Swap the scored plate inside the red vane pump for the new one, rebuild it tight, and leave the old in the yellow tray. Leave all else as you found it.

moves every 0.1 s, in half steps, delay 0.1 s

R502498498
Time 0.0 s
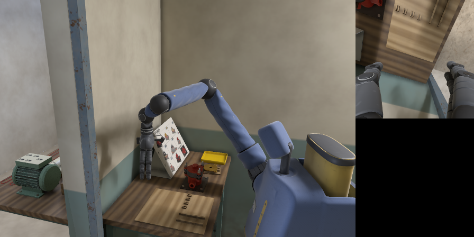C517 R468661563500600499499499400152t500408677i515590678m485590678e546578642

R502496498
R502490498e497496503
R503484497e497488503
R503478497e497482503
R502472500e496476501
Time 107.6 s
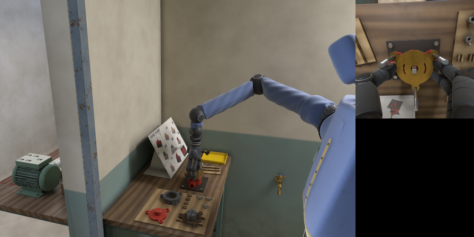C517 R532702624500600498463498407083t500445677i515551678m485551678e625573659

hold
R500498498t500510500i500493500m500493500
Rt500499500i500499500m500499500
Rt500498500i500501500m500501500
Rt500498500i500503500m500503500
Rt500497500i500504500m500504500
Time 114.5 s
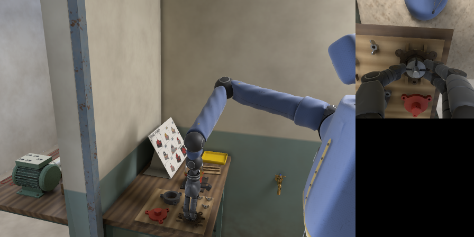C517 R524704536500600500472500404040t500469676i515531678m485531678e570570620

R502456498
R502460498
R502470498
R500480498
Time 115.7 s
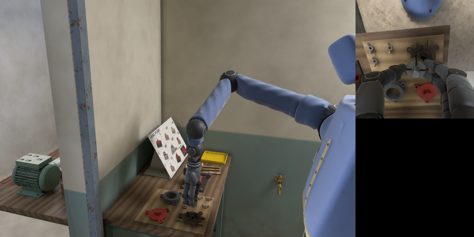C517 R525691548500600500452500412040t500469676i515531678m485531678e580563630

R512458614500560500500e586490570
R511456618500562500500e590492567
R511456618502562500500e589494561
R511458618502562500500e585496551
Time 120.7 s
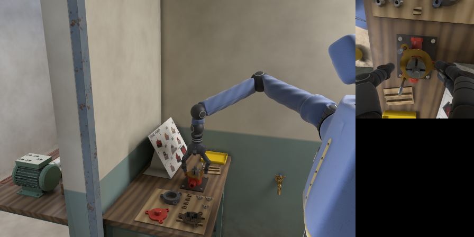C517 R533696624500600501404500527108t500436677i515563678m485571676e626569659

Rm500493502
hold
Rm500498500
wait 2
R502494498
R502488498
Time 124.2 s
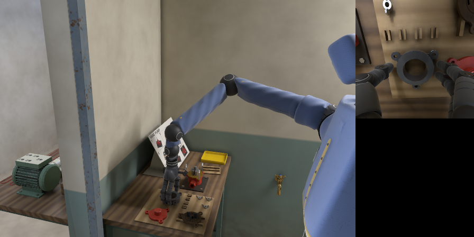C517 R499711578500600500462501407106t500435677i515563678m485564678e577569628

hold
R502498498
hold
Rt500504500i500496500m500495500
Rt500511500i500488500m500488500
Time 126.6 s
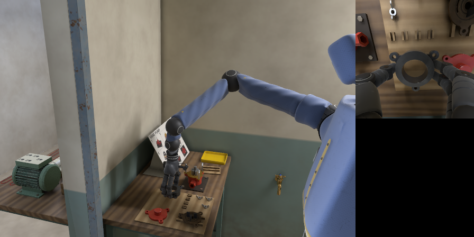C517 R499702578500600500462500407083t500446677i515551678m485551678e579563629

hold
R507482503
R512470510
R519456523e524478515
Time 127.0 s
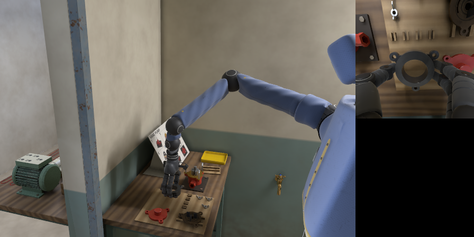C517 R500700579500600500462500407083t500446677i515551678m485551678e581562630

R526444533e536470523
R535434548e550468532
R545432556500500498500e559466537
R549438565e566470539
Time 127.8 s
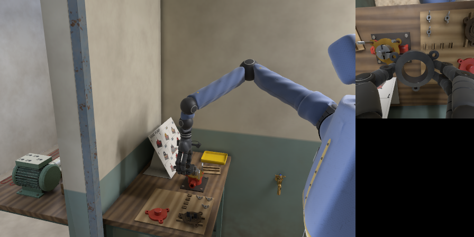C517 R519680607500600500462500407083t500446677i515551678m485551678e610550647

R560492581e569508536
R551494567500500498500e557508529
R539500551e539510520
R520506528e517512511
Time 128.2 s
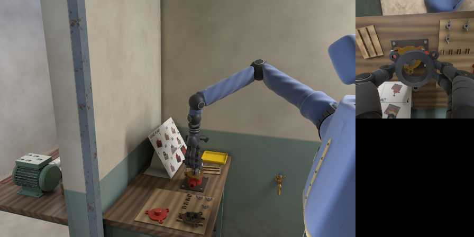C517 R531681622501600499463500407083t500446677i515551678m485551678e624551654

R508510509e498512502
R504504499
R502496498502500500500
hold
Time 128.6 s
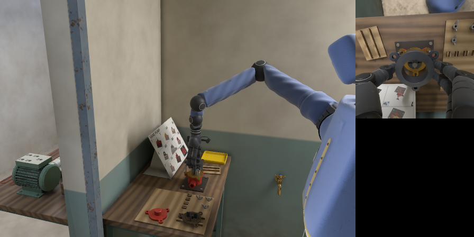C517 R532684624502600500463501407083t500446677i515551678m485551678e625552654

hold
R501498496
R501506496e495528505
R501510496e498538509
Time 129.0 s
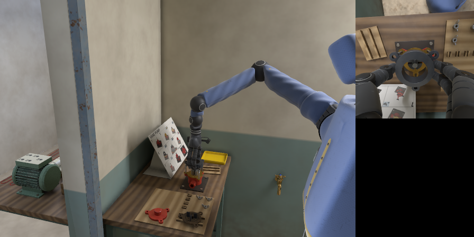C517 R532685624502600500463501407083t500446677i515551678m485551678e624554655

R502508498e500532508
R502500498e499518504
Re498508500
hold
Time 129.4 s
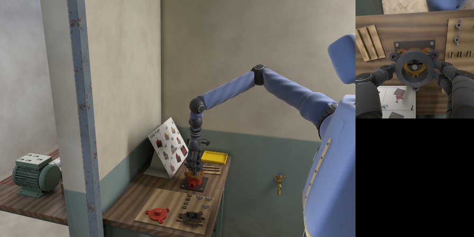C517 R532687624502600500463501407083t500446677i515551678m485551678e624558656

hold
R502504498
R502514498
R502516498
R500510498
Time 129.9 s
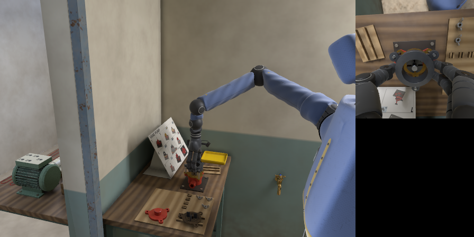C517 R532691624502600500463501407083t500446677i515551678m485551678e624560656

hold
R501494496
hold
hold
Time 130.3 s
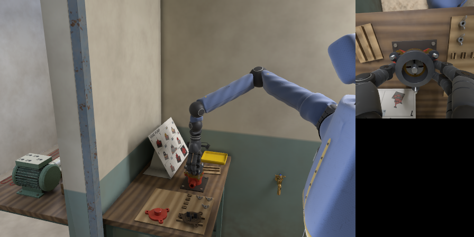C517 R532692624502600500463501407083t500446677i515551678m485551678e623561656

R502504498
R502516498e489514498
R502518498e489514498
R500510498e491510498
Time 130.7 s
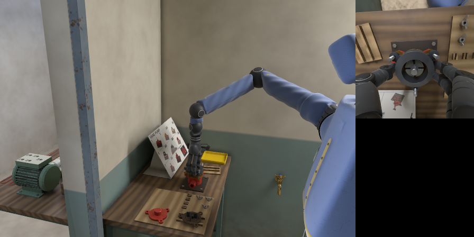C517 R532696624502600500463501407083t500446677i515551678m485551678e622563656

R502502498e496506499
Re498506500
hold
hold
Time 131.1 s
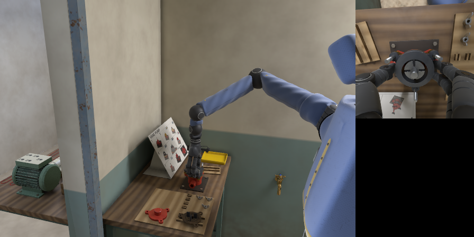C517 R532698624502600500462501407083t500445676i515551678m485551678e622564656

R502498498t500521498i500481498m500481498
Rt500507500i500494500m500494500
Rt500499500i500501500m500501500
Rt500498500i500502500m500502500
Rt500497500i500503500m500503500
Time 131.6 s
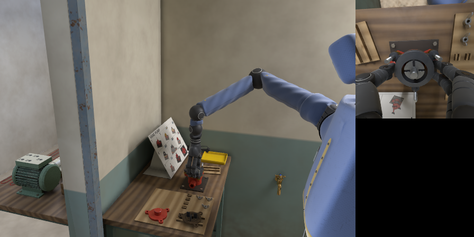C517 R532698624502600500463501407088t500443677i515553678m485553678e622564656

Rt500497500i500504500m500504500
Rt500494500i500508500m500508500
Rt500497500i500506500m500506500
hold
hold
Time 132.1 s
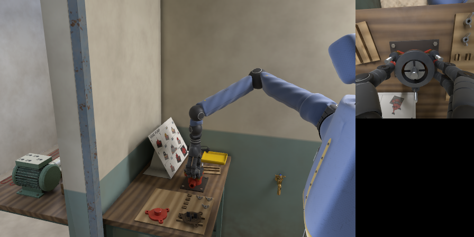C517 R532698624502600500463501407100t500438677i515560678m485560678e622564656

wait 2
R502490498t500510500i500492500m500491500
R502480498t500514500i500488500m500488500
R501470496i500488500m500488500
R501460496t500496500i500494500m500499500
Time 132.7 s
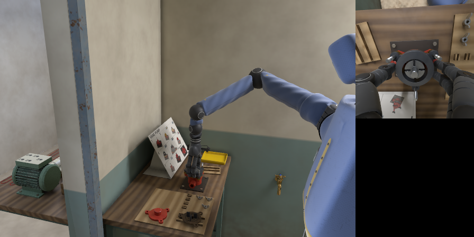C517 R532696624502600500463501407086t500445677i515553678m485553678e623562656

R500446498t500508499i500492499m500491499e507472496
R501436496t500521497i500482498m500481498
R501440484500502502500t500523497i500483498m500481498
R500450469501506504500t500500501i500499501m500499501
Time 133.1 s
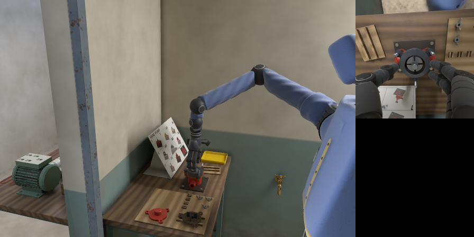C517 R532684623501600500462501407059t500458675i515540677m485540677e626556656

R495468448502512508500t500499502i500497502m500498502
R491486428501516512500t500507501i500490501m500491501
R491496418499516515500t500512500i500488500e491506498
R492498416499516515500t500512500i500488500m500488500e487504497
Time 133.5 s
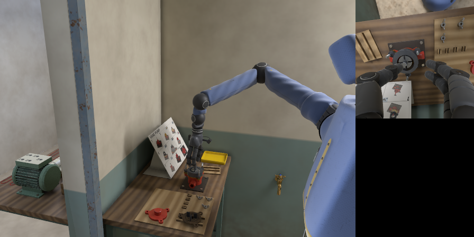C517 R530679611494600501454498411044t500465676i515531678m485532678e625555655

R492500416499516515500t500511500i500488500m500488500e485508497
R493504418497516517500t500512500i500489500m500488500e483514496
R491508418497516517500t500510500i500494500m500495500e478516494
R493510420497516515500t500505500i500496500m500495500e472518492
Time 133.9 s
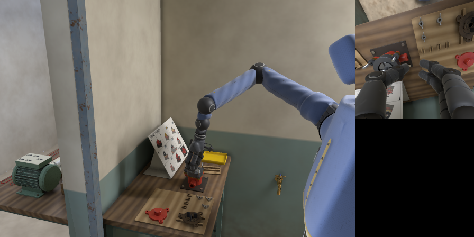C517 R527680593482598502443492418016t500479676i515518678m485518678e619556653

R493514418495516515500t500505498i500495498m500495498e467518489
R491516418495516515500t500515493i500486495m500486495
R491520420495516515500t500504499i500497499m500497499
R493522420496516517500t500507498i500495499m500495499
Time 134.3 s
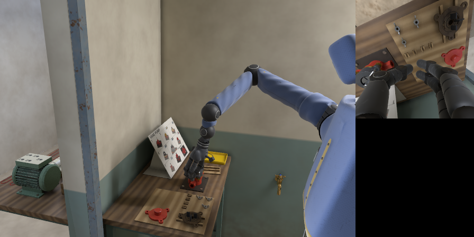C517 R525684575472596503434483426000t500491673i515508675m485509675e609560649

R493520420496516517500t500492504i500507503m500507503e453524479
R491520420495514515500e445520471
R493520420493514516500e444528469
R492520422493514516500e444530467
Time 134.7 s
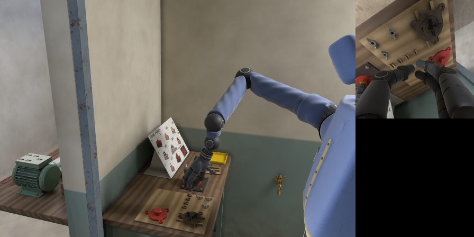C517 R522689558461592504429473436006t500485676i515513678m485514678e595564642

R493518428495512513500e443528463
R494516436495512513500e450526466
R497514447496510511500
R498510460496506509500
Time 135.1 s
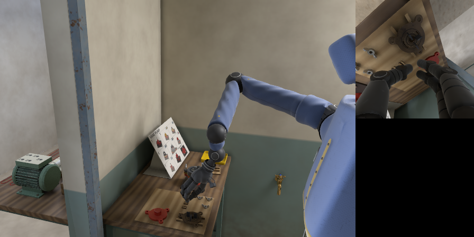C517 R520693544453588505426463444008t500484676i515514678m485515678e582568633

R498504470497504507500
R500502480
R501500487498502502500
hold
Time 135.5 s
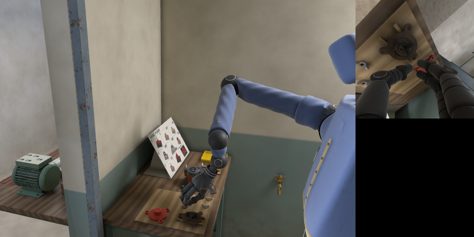C517 R519695538450586505425459447008t500484676i515514678m485515678e579571630

R502498498500500500500
hold
R502500498
R503510497
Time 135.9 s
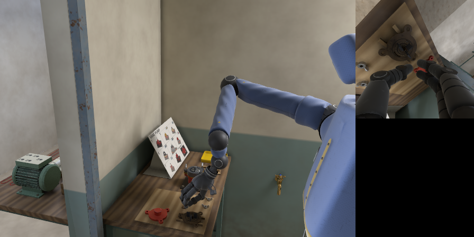C517 R520695538449586505425459448008t500484676i515514678m485515678e579571630

R507524496
R507532496e501530506
R503534497e501526504
R502530498e503526505
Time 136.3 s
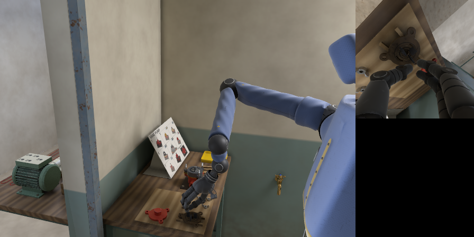C517 R520702538449586505425459448008t500484676i515514678m485515678e578576629

R502522498e506528509
R502508498e506518509
Re506508507
hold
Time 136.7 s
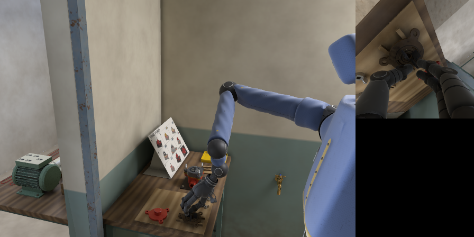C517 R520705538449586505425459448008t500484676i515514678m485515678e577579630

hold
Rt500504500i500496500m500496500
R502498498i500495500m500495500
Rt500504500i500495500m500495500
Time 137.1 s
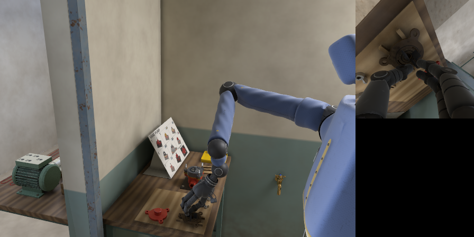C517 R520705538449586505425459448003t500487676i515512678m485512678e578579630

Rt500504500i500495500m500495500
Rt500504500i500496500m500496500
Rt500502499i500497499m500498499
Rt500503498i500497498m500498498
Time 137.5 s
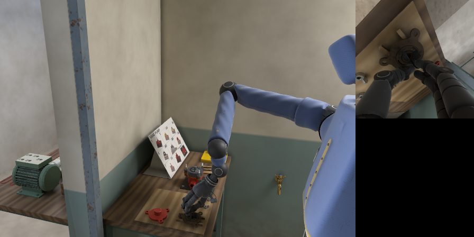C517 R521705538449586505425459448000t500490677i515509679m485508678e578579630

Rt500504499i500495498m500497499
Rt500504499
hold
R502488498
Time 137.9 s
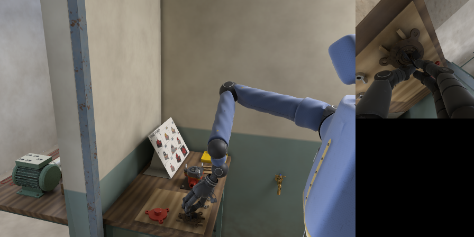C517 R521705538449586505425459448000t500491676i515508678m485506677e578579630

R502478498
R501466496
R501458496e509468504
R502462498
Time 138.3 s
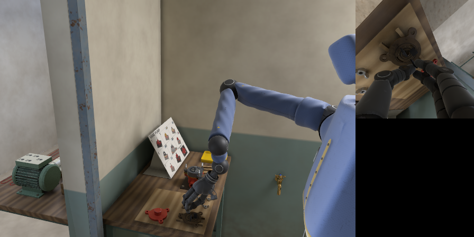C517 R521699538449586504425459448000t500491676i515508678m485506677e578574630

R502472498
R500484498
hold
hold
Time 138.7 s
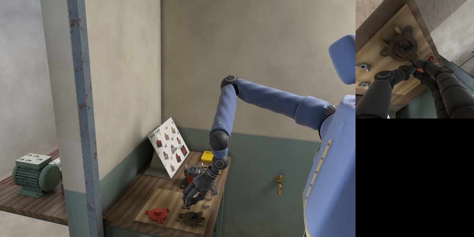C517 R520695538449586505425459448000t500491676i515508678m485506677e579571630

hold
R504492509
R505486525
R505476554e565492554
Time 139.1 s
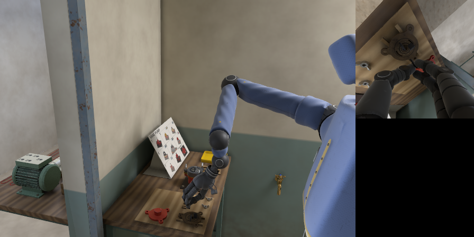C517 R521694541449586505425459448000t500491676i515508678m485506677e582570633

R506470578e593490572
R508464596e618492583
R511458608e635496586
R510456614500498500500e644498580
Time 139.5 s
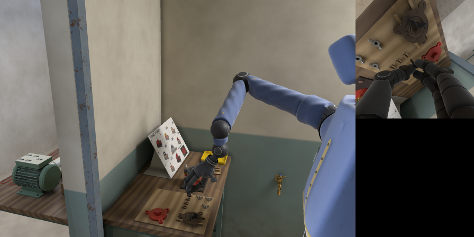C517 R523687562449586505425459448000t500491676i515508678m485506677e606567649

R509456617e643498568
R511460618e641506558
R511464618e637510548
R509472621e627518538
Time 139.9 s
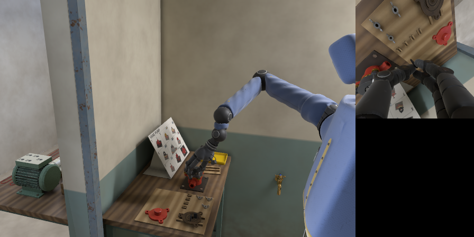C517 R525678589449586504426459447000t500491676i515508678m485506677e636567662

R510478623e619522530
R512488622e609526524
R511494620e596524516
R508506594
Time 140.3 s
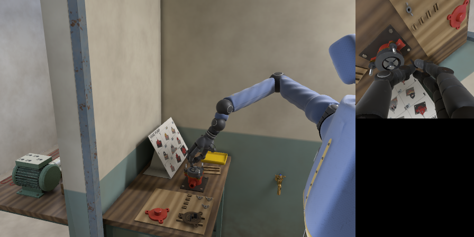C517 R527676617449586504426459447000t500491676i515508678m485506677e660571667

R506518564
R503524534502500500500
R503524512
R500516500
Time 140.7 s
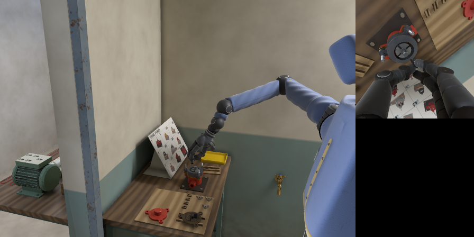C517 R528681627449586504426459447000t500491676i515508678m485506677e665575668

hold
hold
hold
hold
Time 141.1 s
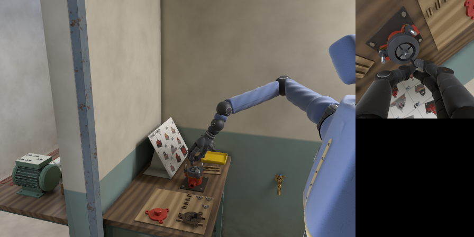C517 R528682627449586504426459447000t500491676i515508678m485506677e665576668

R503508495
R503520495
R503524497
R502522498
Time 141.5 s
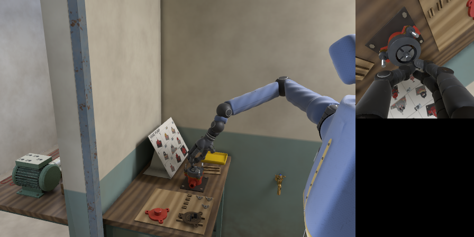C517 R528686627449586504426459447000t500491676i515508678m485506677e664577668

R502516498
R501510496e498504500
R501504496e500498500
hold
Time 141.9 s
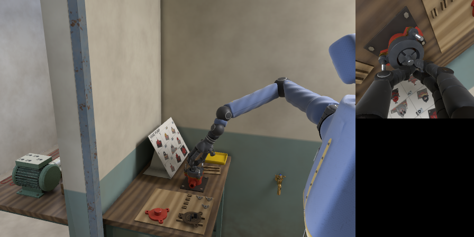C517 R528689626449586504426459447000t500491676i515508678m485506677e663578668

Rt500502499
Ri500496499
Ri500497499m500499500
Rt500501500i500499500m500500499
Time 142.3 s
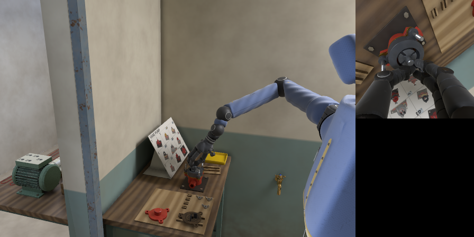C517 R528690627449586504426459447000t500490676i515508679m485505677e663578668

Rt500499500i500501500m500501500
R502496498t500498500i500502500m500503500
Rt500496500i500504500m500504501
Rt500495500i500505499m500505500
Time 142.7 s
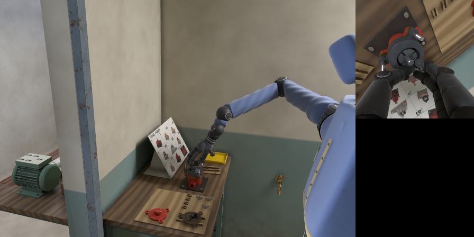C517 R528689627449586504426459447000t500488676i515510679m485508677e663578668

Rt500494500i500505499m500506500
Rt500496500m500505500
Rt500499500m500504501
hold
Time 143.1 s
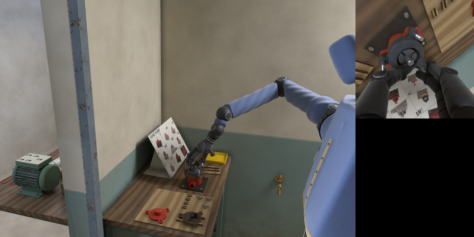C517 R528689627449586504426459447009t500484676i515515678m485514678e663578668

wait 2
R502496498
hold
R502492498
R502478498
R501462494500498500500
R498452474501490496500
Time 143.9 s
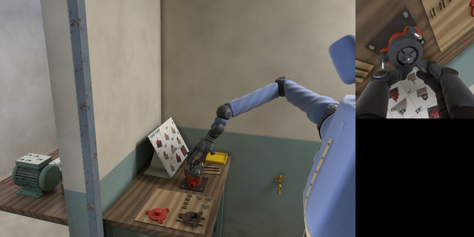C517 R528685626449586504426459446009t500484676i515515678m485514678e665577668

R497450447504478491500
R491466408507460486500e436464489
R488488376509446484500e408462483
R487500362509438484500e395468477
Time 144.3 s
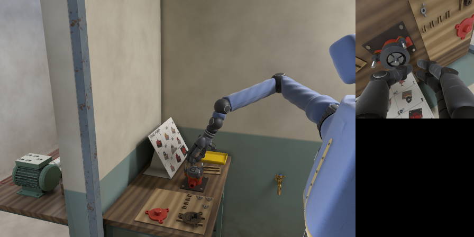C517 R527679608457590495442468426009t500484676i515515678m485515678e651569665

R491508361505436485500e394472472
R492516365501438485500
R490522365499438488500
R490526365496436493500e396502461
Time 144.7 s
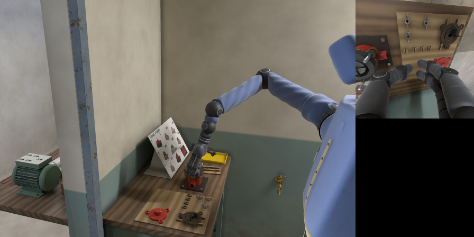C517 R524683578473594480480474405009t500484676i515515678m485515678e627565658

R490532365495436495500e397508459
R490534367491436498500e401516456
R490534367490438500500e404522453
R491530379488444503500e417526456
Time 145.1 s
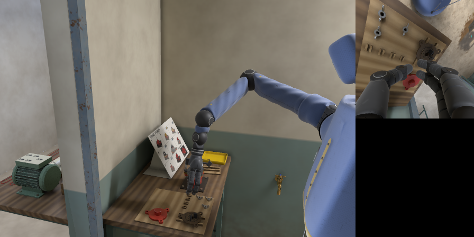C517 R522690549488593466526470408009t500484676i515515678m485515678e603566647

R492526395488452503500e430528462
R494518426490466502500e451524472
R498510451492480502500e472518482
R499502476495490503500
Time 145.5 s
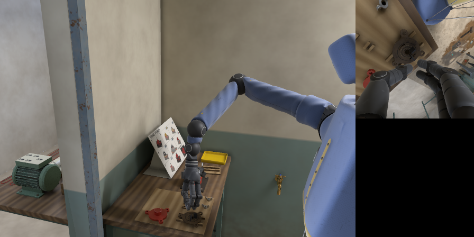C517 R521695531497591458550465421009t500484676i515515678m485515678e590570639

hold
hold
R502498498
R502500498
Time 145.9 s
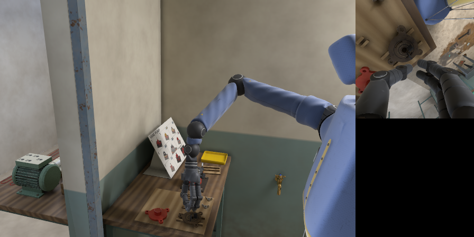C517 R521695530497590457551464422009t500484676i515515678m485515678e590571640

R502510500
R501522504
R501530504
R502532500
